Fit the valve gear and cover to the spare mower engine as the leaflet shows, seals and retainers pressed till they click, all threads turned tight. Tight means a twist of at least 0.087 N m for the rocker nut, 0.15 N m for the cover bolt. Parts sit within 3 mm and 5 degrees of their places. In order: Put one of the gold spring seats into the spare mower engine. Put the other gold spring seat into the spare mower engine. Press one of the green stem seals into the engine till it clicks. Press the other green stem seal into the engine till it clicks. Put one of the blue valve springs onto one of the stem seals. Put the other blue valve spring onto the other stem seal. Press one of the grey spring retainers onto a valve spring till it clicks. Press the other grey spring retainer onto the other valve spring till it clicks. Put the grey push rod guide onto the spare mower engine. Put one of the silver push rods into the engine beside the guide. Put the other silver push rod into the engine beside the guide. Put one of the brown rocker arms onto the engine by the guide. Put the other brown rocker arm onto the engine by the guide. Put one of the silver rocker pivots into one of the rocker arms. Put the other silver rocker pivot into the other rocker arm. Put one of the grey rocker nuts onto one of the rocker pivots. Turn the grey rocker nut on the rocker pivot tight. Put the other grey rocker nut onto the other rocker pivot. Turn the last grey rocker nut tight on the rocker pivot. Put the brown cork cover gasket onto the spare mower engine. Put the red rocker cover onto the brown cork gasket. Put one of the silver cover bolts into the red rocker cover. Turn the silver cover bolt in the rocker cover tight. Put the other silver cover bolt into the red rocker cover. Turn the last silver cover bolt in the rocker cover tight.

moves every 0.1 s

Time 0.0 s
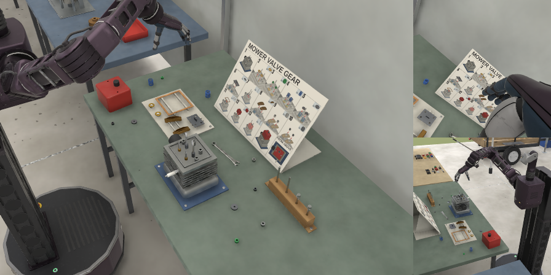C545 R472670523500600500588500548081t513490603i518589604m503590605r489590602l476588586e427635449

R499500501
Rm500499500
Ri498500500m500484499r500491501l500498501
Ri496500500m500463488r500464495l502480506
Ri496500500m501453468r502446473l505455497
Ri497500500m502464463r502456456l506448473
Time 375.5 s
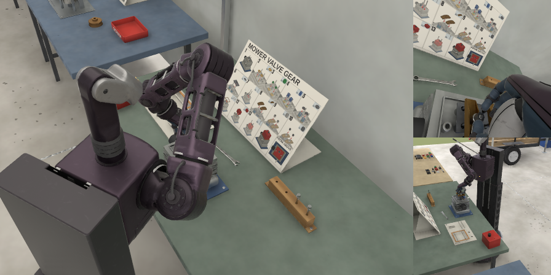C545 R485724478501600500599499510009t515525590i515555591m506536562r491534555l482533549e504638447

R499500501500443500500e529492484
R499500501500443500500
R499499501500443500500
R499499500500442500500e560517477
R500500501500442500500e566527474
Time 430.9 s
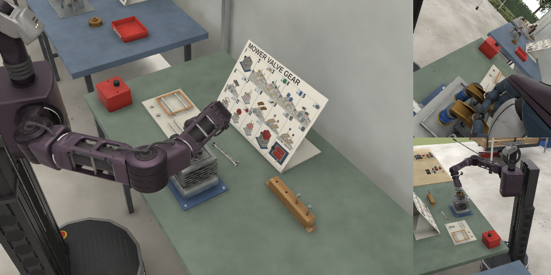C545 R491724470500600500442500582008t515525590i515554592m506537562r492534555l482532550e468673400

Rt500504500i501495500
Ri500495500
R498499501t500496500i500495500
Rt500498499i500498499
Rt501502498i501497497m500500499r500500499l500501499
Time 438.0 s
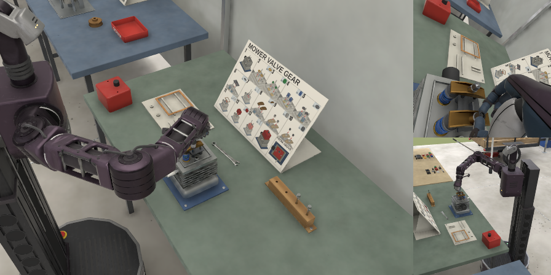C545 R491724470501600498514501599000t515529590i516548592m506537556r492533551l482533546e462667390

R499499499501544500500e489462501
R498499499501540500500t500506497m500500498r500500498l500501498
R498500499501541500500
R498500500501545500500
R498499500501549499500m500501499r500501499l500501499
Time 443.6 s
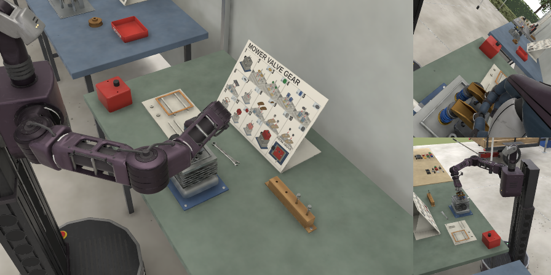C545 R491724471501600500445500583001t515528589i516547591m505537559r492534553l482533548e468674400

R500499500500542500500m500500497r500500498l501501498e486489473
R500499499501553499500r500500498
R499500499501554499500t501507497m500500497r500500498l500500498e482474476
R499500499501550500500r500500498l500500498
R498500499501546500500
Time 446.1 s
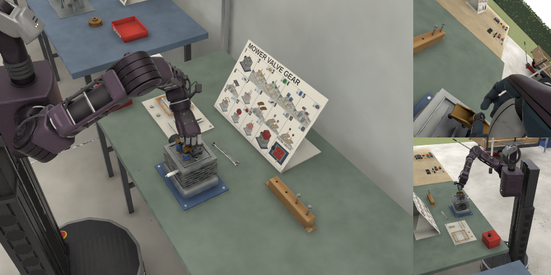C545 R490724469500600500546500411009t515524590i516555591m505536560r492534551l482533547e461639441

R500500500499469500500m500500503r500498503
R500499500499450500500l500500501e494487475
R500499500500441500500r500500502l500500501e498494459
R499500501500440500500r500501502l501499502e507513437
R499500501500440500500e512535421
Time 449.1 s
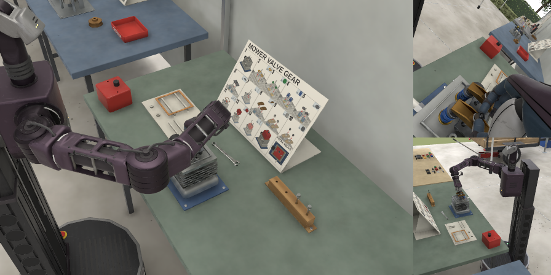C545 R491724470501600499443501582004t514526591i515548592m505536562r492534556l482533550e468674400

R499500500t501506497i501495496m500500498r500500498l500500498
R499500500500504500500t501508496i502493495m500500497r500500497
R499499500500523500500i501493496e492492484
R500499499500543499500t500507497i501492496m500500497r500500498l500500498
R500499499501553499500m500500497r500500498
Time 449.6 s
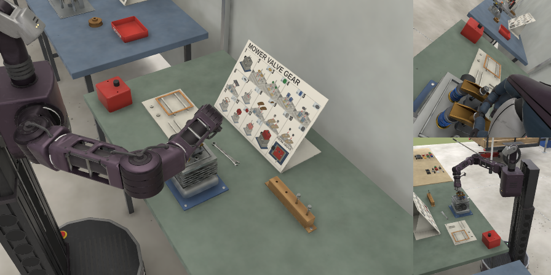C545 R491725470501600498476502597001t515529589i515547591m505536558r492533552l482533547e466672395

R500499499501553499500r500500498l501500498e483474478
R500499499501549500500t501507497m500500497r500500498l501501498
R499499500501545499500e489463499
R499499500501542500500m500500498r500500498l500500498
R498499499500543500500
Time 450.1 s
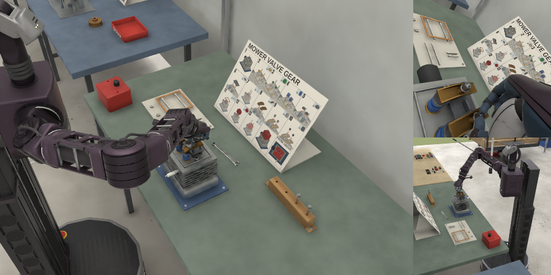C545 R491725470500600499552501586000t515529590i515547591m505537555r492533549l483534545e460658390

R498499500500546500500m500501498r499501498l500500498
R498499500500549499500e508496517
R498499500501554498500
R498499500500558498500e516492540
R498499501500560499500e513478555
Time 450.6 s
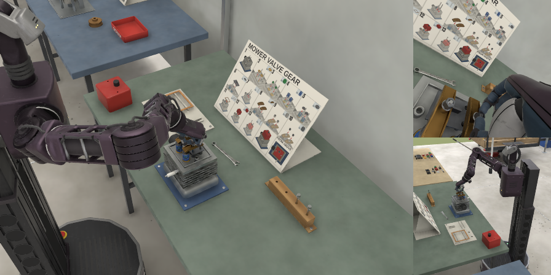C545 R491725469500600500599500514001t515529590i515547592m505537553r491534548l482534543e464655400

R498499501500560500500r500501499l500501500e504463569
R498499501500561499500e494456578
R498499501499561499500e486462579
R498498501499562499500e489480566
R498498501499557499500t501505498i501494497r500501500e493495549
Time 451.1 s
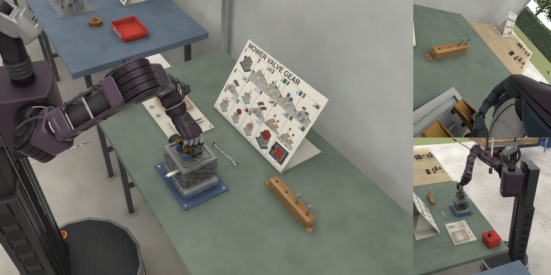C545 R490725469501600500563499423002t514529590i515547592m505537553r492535547l482535543e462639434

R499499501500537500500t500502499i500498499r500501500
R499499501t500499500i500502500r500499500
R499499501t500497500i499504500r500499500
Rt501496500i500505500
Ri500504500
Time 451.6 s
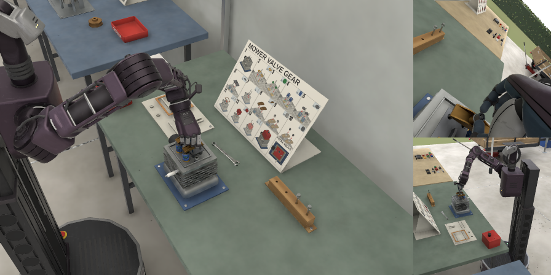C545 R490724469501600500545499411008t514525590i515551592m505537553r492535547l482535543e461640440

Ri499504500m500500501r500500501l500500501
Rt500501500m500499505r500499503
R499499501500495500500t500501500m500498506l500498504
R500499500499475500500m500499506r500499506l500499503e496491491
R500499500499455500500m500500505
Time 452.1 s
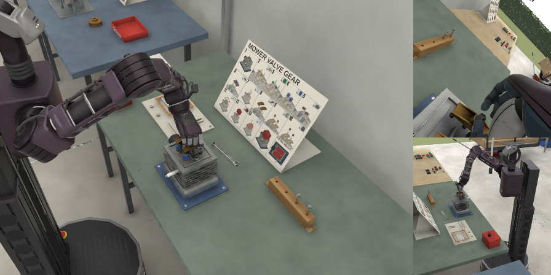C545 R491725469500600499555499417008t514525590i515554592m505536559r492533551l482533546e461639439

R499500500499443500500l500500501
R499500501500440501500l500500501e503504446
R499500501500440501500r500501501l500500501e509524428
R500500501500439501500l500500501e510542416
R501500501500440500500r500500501l500500501e504552419
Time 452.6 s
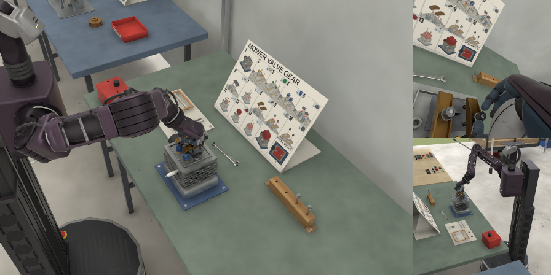C545 R491725469500600499599501511009t514525590i515555592m505536562r492534555l482534548e463644412

R501499501500441500500l500500501e496550429
R501499501500444500500l501499502
R500500501500447501500
R500500501501452501500
R500499502501457500500e497512489
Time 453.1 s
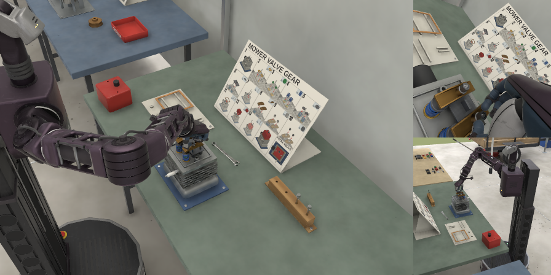C545 R491725470500600498553501585009t514525590i515555592m505536562r492533556l482532550e460657391

R501499502501460500500e503525492
R500500501500457501500
R500500501500453501500
R499499502500448501500
R498499503500444501500
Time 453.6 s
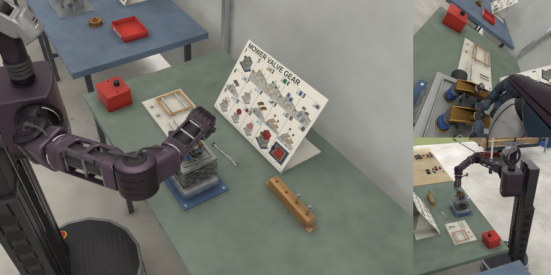C545 R491724470500600498479502598009t514525590i515555592m505536562r492533556l482532550e464669392

R497499503501449501500e517514530
R498500502501469500500
hold
hold
hold
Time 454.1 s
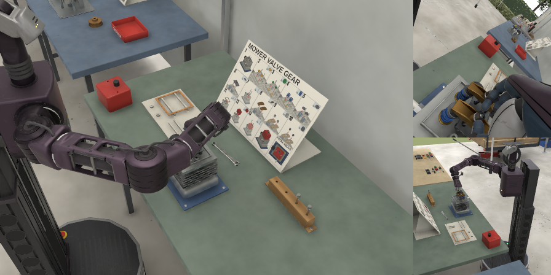C545 R491725470500600500445500583009t514525590i515555592m505536562r492533556l482532550e468673400

R498500501500497500500
R498500501500495500500t500504500i500495500
R498500501500496500500
Ri501495500
Rt500500501i501495500
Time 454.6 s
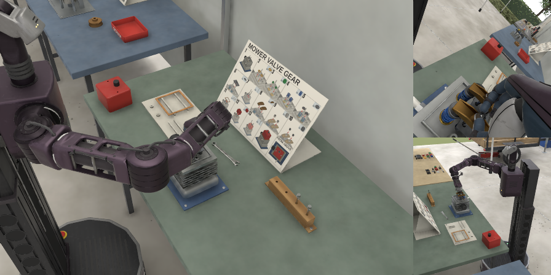C545 R491725470500600500441500581003t514528590i515550592m505536562r492533556l482532550e468673400

R499499501t500497500i501495500
Ri500495500
Rt500501499i500498499
Rt501506498i501496497m500500498r500500498l500501498
Rt501509497i502493495m500500497r500500497l500500498
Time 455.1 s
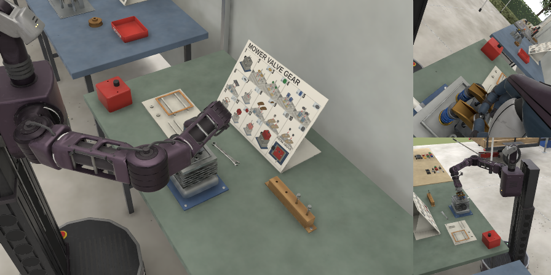C545 R491725470500600500441500581002t514527590i516547592m505536561r492533555l482533550e468673401

Rt501508497
R499499500500503500500t501508497i501491495m500500497r500500497l501500498
R499500500499523500500m500500497
R500500499499544499500r500500498l501501498e485487472
R500500499500553499500m500500497r500500498l500500498
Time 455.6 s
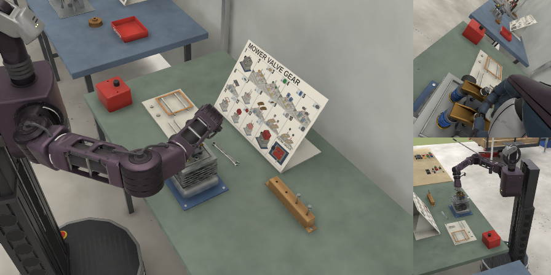C545 R491725470501600498474502597001t515528590i515547592m505536556r492533551l483533546e466671395

R500500499501553499500r500500498l500500498e482474477
R500500499501550500500
R499500499501544500500m500501498r500501498l500501498
R498500499501540500500e494482499
R498500499500542500500e500502499
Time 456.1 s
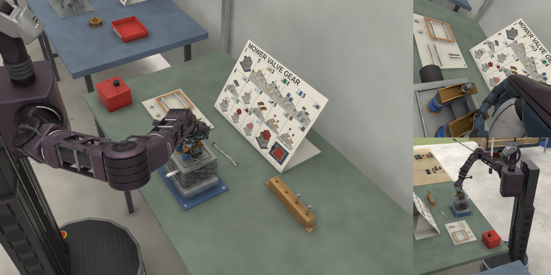C545 R491725470500600499543501590001t515528590i515547592m505537553r492534549l482534544e460659390

R498500499500548500500e506515502
R498500499501553499500r499501499l500501499
R498499499501557498500
R498499500501560499500e515479545
R497500500500561499500e512461561
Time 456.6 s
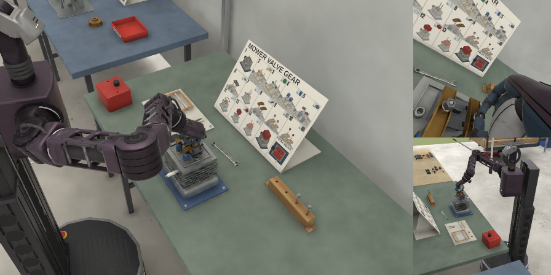C545 R491725469499600501599501513001t515529590i515547592m505537553r491535547l482535542e465661398

R497500500499562499500e504449574
R497499500499562499500e495452577
R497499500499562499500e487458578
R497499500499562499500e485472571
R498499501499555499500t500505498i501494497r500501500e489486554
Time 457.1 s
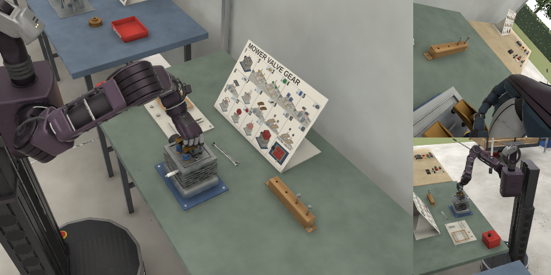C545 R490725469500600500562500422001t515529590i516547592m505537553r491535547l482535542e462640433

R498498501500535500500t500501499i500499499r500501500
R498499501500514500500t501499500i500502500r500499500
R498499500t501496500i500504500r500499500
Rt501494501i499508500m500500501r500499501l500500501
Rt500494501m500499505r500499503l501498502
